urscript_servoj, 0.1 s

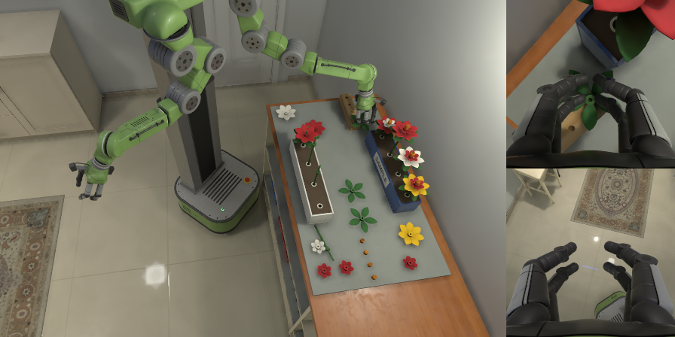R joints 96 -57 96 61 6 -78 138, -27 -632 215, -31 -54 -78, -86 50 0, 40, tips 18 -28 146, 18 28 147, -18 28 147, -18 -28 147. L joints 23 13 45 32 33 -85 88, 633 390 93, 34 0 -94, -4 -100 -1, 4, tips 18 10 145, 18 -10 145, -18 -15 146, -18 14 146. Torso joints 843. Base. Camera 791 -777 1314, -30 44 -85, 81 58 2
servoj([1.6695, -0.9867, 1.6767, 1.0697, 0.0971, -1.3596, 2.4163]) # right
rq_move(174) # right
set_thumb([0.018, -0.028, 0.146]) # right
set_index([0.018, 0.028, 0.147]) # right
set_middle([-0.018, 0.028, 0.147]) # right
set_ring([-0.018, -0.028, 0.147]) # right
servoj([0.3951, 0.2280, 0.7823, 0.5583, 0.5736, -1.4801, 1.5415]) # left
rq_move(247) # left
set_thumb([0.018, 0.010, 0.145]) # left
set_index([0.018, -0.010, 0.145]) # left
set_middle([-0.018, -0.015, 0.146]) # left
set_ring([-0.018, 0.014, 0.146]) # left
set_torso([0.843])
set_base([0.000, 0.000, 0.0000])

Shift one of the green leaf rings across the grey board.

servoj([0.3191, 0.1524, 0.8244, 0.5916, 0.5479, -1.4688, 1.6159]) # left
rq_move(246) # left
set_thumb([0.018, 0.011, 0.146]) # left
set_middle([-0.018, -0.012, 0.145]) # left
set_ring([-0.018, 0.010, 0.145]) # left
set_base([0.000, 0.000, -0.0001])
